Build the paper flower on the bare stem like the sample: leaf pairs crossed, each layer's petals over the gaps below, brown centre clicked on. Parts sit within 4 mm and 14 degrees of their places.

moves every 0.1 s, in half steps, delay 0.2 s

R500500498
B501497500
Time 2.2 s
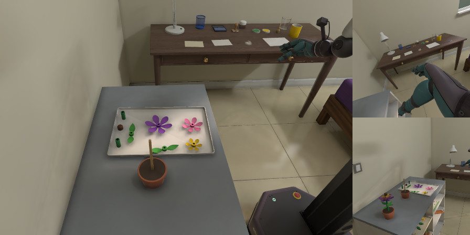C542 R614603473428561532539499592096t515488623i521606624m504606625r487607622l472604602e663489432

B503490500
B507479500
B511467500
B514457500
B516450500
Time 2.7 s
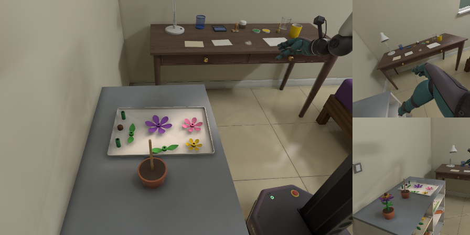C542 R612602477427561532539499592096t515488623i521606624m504606625r487607622l472604602e661489436

B518444500
B520438500
B521435500
B522434500
B522435500
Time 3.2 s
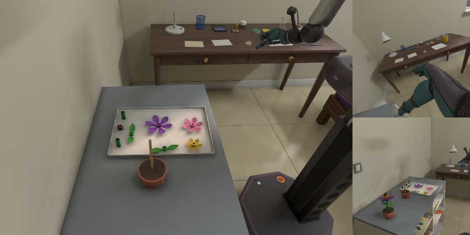C542 R597602504428561532539499592096t515488623i521606624m504606625r487607622l472604602e647489461

R502498498 B521437500
B519441500
B517447500
B514455500
B512464500
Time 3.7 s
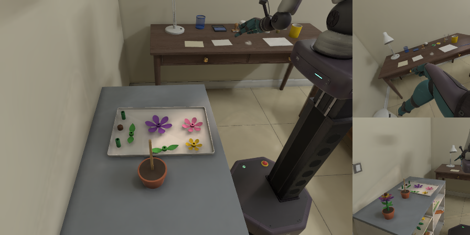C542 R580603535428561531539499592096t515488623i521606624m504606625r487607622l472604602e630489491

B509473500
B505484500
hold
hold
hold
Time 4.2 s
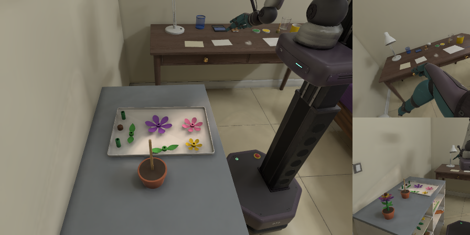C542 R572603549428562531539499592096t515488623i521606624m504606625r487607622l472604602e621489507

hold
hold
hold
hold
hold
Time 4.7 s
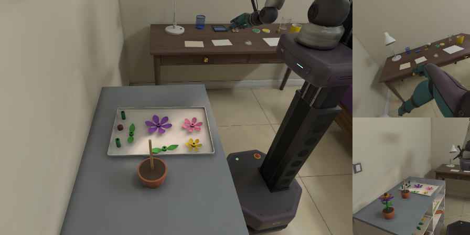C542 R573603548428561531539499592096t515488623i521606624m504606625r487607622l472604602e621489507

hold
Ri499500500m500490500r500497501
Ri497500500m500466493r500476499l501488505
Ri495500500m501445471r501442481l504457504
Ri495500500m502450457r502439455l507437481
Rm502471461r503460449l506449456
Rm501491479l503476456
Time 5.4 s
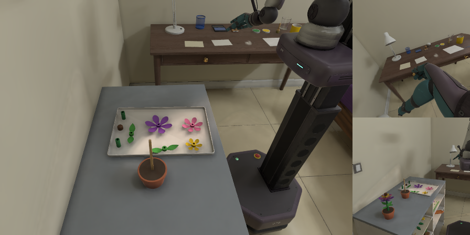C542 R573603548428561531539499592086t515488623i518605624m505572618r487579620l473589608e621489507

Rm501498492l501497476
Rm500500494l500501492
Rr500501496l500501496
hold
Rr500500498
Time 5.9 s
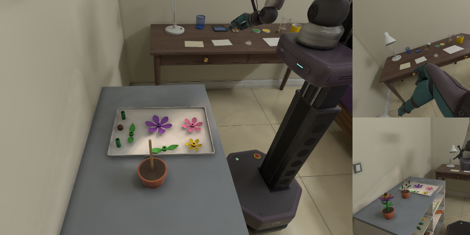C542 R573603548428561531539499592072t515488623i515605624m506544577r490539569l479538563e621489507

Rr500500499
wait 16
R487506494498496500500t500509502i500485502
R471514487496490501500t500512502i500483502
R447526475494484499500t500511501i500485501
R424536463492478499500t500511500i500489500
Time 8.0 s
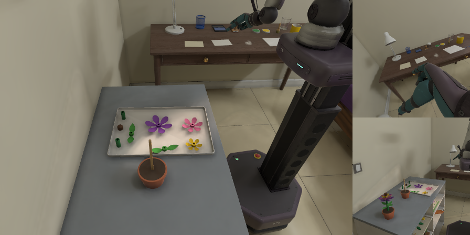C542 R572603548427561531539500592064t515492624i515598625m506544574r490540566l478539560e621489508

R406546452490472500500t500509500i500489500
R393552444488468500500t500510500i500489500
R387554435488466500500t500510500i500489500
R384554431488464500500t500509500i500495500
R384554427488464500500t500509500i500494500e444556528
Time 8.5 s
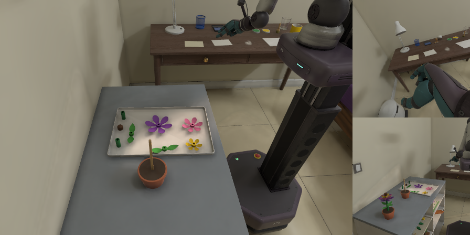C542 R556611540424563515523506597038t515508625i515578626m506544574r490540566l478539560e615494512

R385554425490464502500t500509500i500496500
R387552423490466502500t500499499i500498499
R388552420490466502500t500509498i501487497m500500499r500500499l501500499
R388550418492468501500t500504500i500499500m500499500r499500500l501500500
R390550416492468503500t501514498i501489498m500500499r500500499l500500499
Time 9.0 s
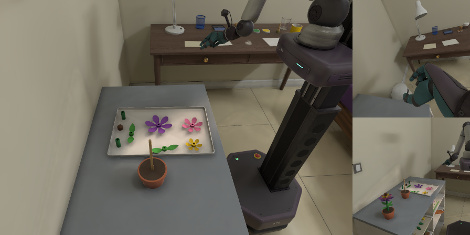C542 R534621525423563492500513599024t515518624i515571625m506544574r490540566l478539560e603505517

R391550414494470503500t502525493i503479493m500500497r500500497l500500498
R393550413495470505500t499499501i499504501m500500501r500500501l500500501
R393550411497470505500t499492502m500500501r500500501
R393550411497472505500m500500502
R395550411499474504500
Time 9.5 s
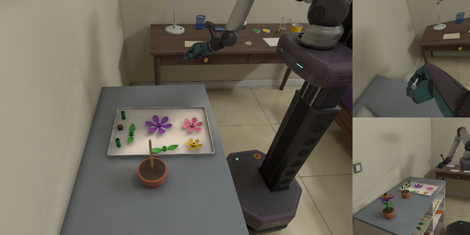C542 R512631509425560473479517596001t516534622i517558623m506543573r490540565l479539559e589517518

R395550409499474506500
R396548409501476506500
R396548409501476508500
R396548409503478508500
R396550409504480509500e433582453
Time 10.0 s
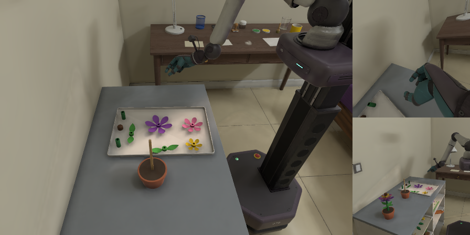C542 R491641491429558460462517591018t515524624i515570626m506543574r490540566l479539560e574531514

R396550407506482509500e433584445
R396550409506484509500
R396550409508484511500
R396548409510486510500
R401548412510488512500
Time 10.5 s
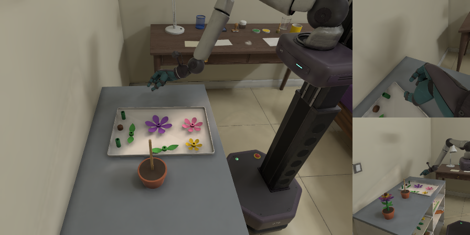C542 R471651474431555452450512586018t515524624i515570626m506543574r490540566l479539560e561546505

R408542419510492512500
R427534434510494510500
R447524451
R468514471507498505500
R485506484
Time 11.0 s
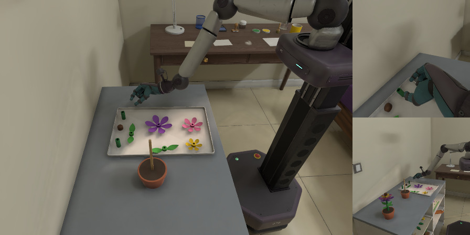C542 R453659458431553451443502582018t515524624i515570626m506543574r490540566l479539560e551562489

hold
R500500498
hold
hold
R493508495
R486516488500500498500
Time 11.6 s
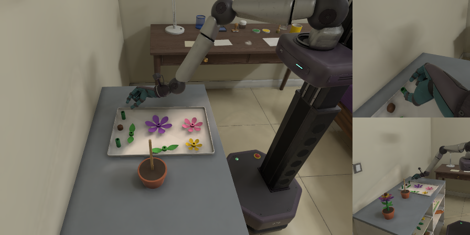C542 R450661455431553452443500582018t515524624i515570626m506543574r490540566l479539560e549566484

R474528480
R470532477502500498500
R469536475504500497500
R472530479
R479526483502500498500
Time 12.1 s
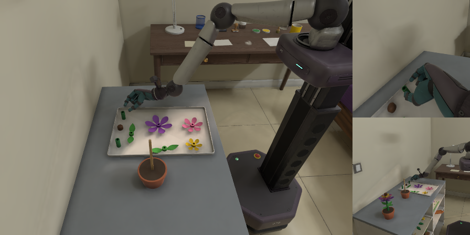C542 R446665453431554451442500582018t515524624i515570626m506543574r490540566l479539560e548570480

R483518487
hold
hold
hold
hold
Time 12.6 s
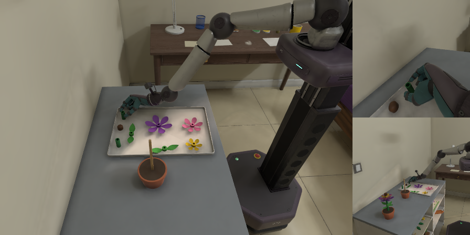C542 R442670450432555452442500582018t515524624i515570626m506543574r490540566l479539560e547576473

hold
hold
hold
hold
R504496501
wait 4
Rt500506500i500494500
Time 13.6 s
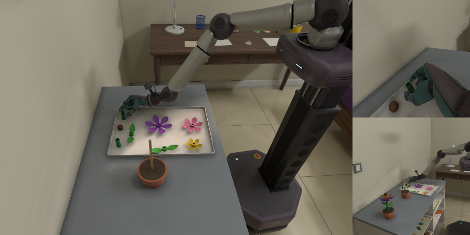C542 R442670450432555452442500582018t515524624i515570626m506543574r490540566l479539560e547576473

hold
Ri500494500
Rt500505500i501493500
Rt500504500i501494500
Rt500504500i501493500
Rt500502499i500496499l500500499
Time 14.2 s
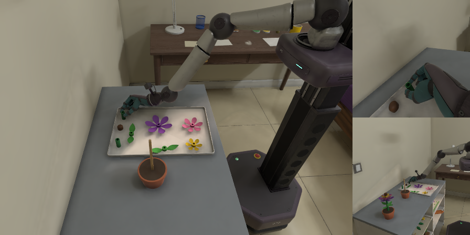C542 R442670450432555452442500582007t515531624i516562626m506543574r490540566l479539560e547576473

Rt500504499i500494498m500500498r500500498l500500498
Ri500495498m500500497r500500497l500500497
Rt501508498i501494498
Rt501507499m500500497r500500497l501500497
hold
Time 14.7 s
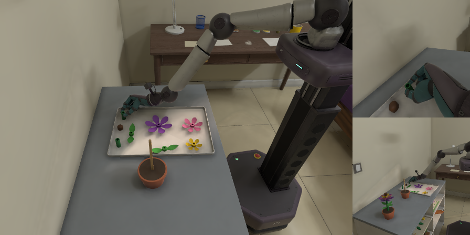C542 R442670450432555452442500582006t515530625i516559626m506544572r490540564l478539558e547576473

hold
R505480493m500500498r500501499l500501499
R509462482
R519436460500498500500
R532420438500496500500
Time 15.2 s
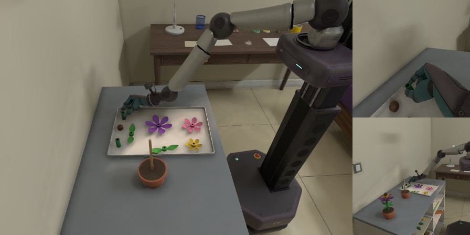C542 R442669449432555452443500582006t515531625i516559626m506544569r490540561l479540555e547576474

R542412415502492500500
R547410400500488500500
R552412393500484500500
R554414391500482500500
R554414391500480500500
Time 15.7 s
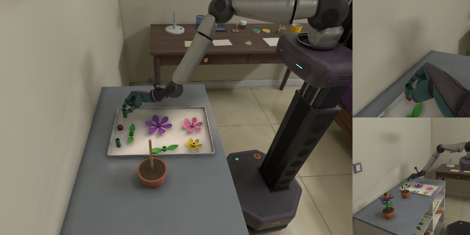C542 R448654436434556450439500579006t515531625i516559626m506544568r490541561l479540555e544561474

R554412391500478500500e500424488
R554412391500474500500e501426486
R554410393500474500500e503428483
R554410393500474500500
R554408393500476500500
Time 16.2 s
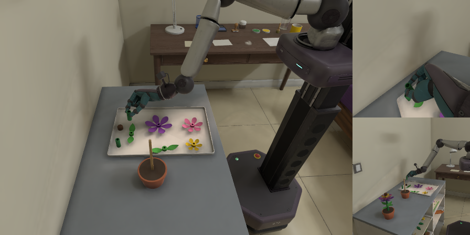C542 R458637415442556441429500570006t515531625i516559626m506544568r490541561l479540555e543545471

R554408393500476500500
R556410395500478500500
R558416392498482500500
R562426390500484500500
R561446388500488500500
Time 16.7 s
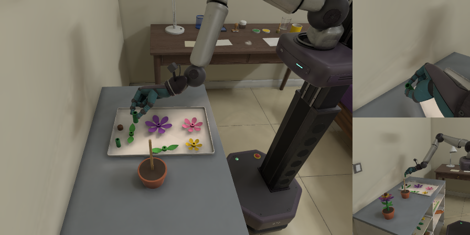C542 R469620394451556433419500558006t515531625i516559626m506544568r490541561l479540555e544530466

R560466390500490500500
R553488407t500507498
R542500428498494500500
R527504457
R514502477
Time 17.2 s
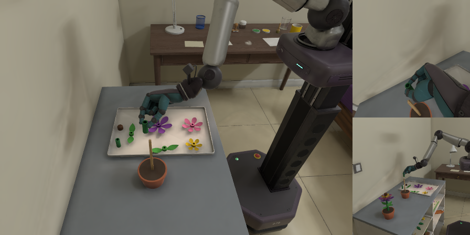C542 R480612373456556430415500553005t515531625i516559626m506544568r490541561l479540555e545522455

hold
hold
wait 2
R504504501
R505512503
R505522503
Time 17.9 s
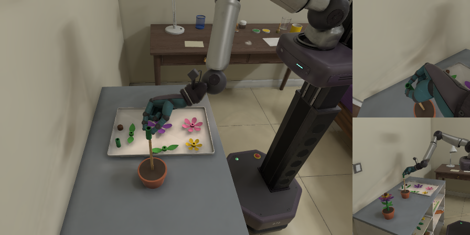C542 R482613369457555429414500551005t515531625i516560626m506544568r490541561l479540555e545523451

R503528504e490532502
R502534502
R502538502
R502548502
R502556502
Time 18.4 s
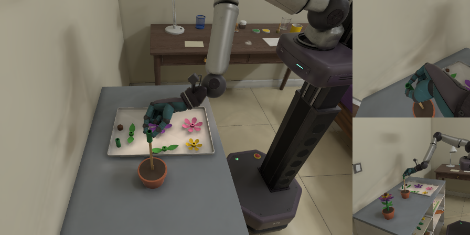C542 R482617369457556429414500551005t515531625i516560626m506544568r490541561l479540555e544527451

R502568502
R503576504
R503582504
R502586502
R500586500
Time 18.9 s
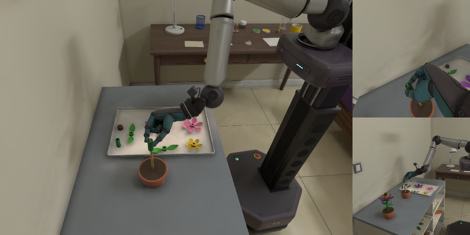C542 R483628369457555429414500551005t515532625i516560626m506544568r490541561l479540555e541536449

R502584500
R502578502
R502570502
R500560502
R500550502
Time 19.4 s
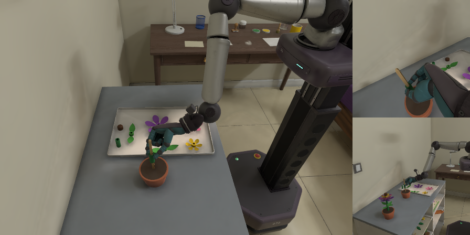C542 R483644369457555428414500551005t515531625i516559626m506544568r490541561l479540555e540550447

R500534500
R500520500
hold
hold
hold
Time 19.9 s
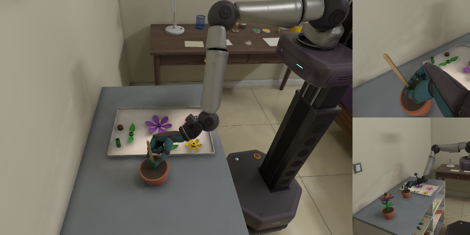C542 R483654369457555429414500551005t515531625i516559626m506544568r490541561l479540555e540558445

R500498502
hold
hold
hold
hold
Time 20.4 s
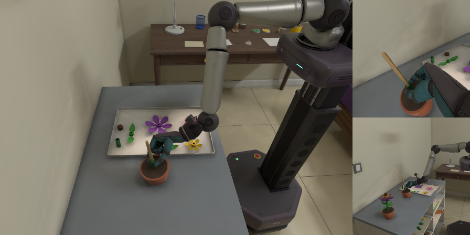C542 R483654369457555429414500551006t516531625i516559626m506544568r490541561l479540555e540558445

R502500498t500504499i501497499
Rt500501500i500499500
Rt500498500i500502500
R500500498t500496500i499504500
Rt499491500i499511500m500500502r500500502l500500502
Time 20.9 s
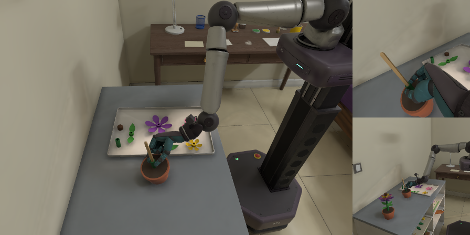C542 R483654369457556429414500551006t516530625i516559626m506544568r490541561l479540555e540558445

Rt499494500m500499503l500499503
Rt500497500m500499504
Rr500500502l501499503
Rm500500502r500500502l500500502
Rm500501502r500500502
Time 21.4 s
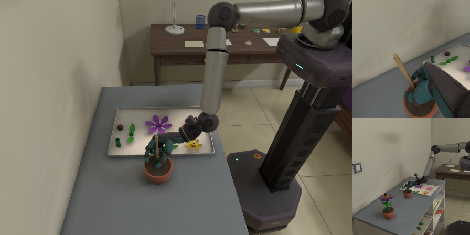C542 R483654369457555429414500551017t515524625i515569625m506543571r490541563l478540557e540558445

Rr500500502l500500501
R502496502
R504496509
R505496530
R502500559
R490508593
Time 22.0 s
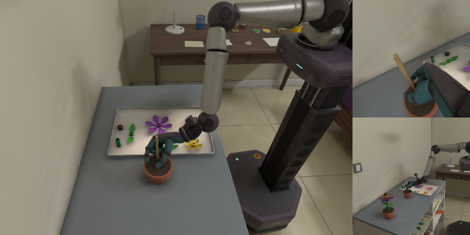C542 R483654369457556429414500551018t515524625i515570626m507544574r490541566l478539560e540558445

R476518618502502500500
R459526637t498504499
R448530643504504497500t497505499
R438530643507504495500t496505499
R435524639513504492500
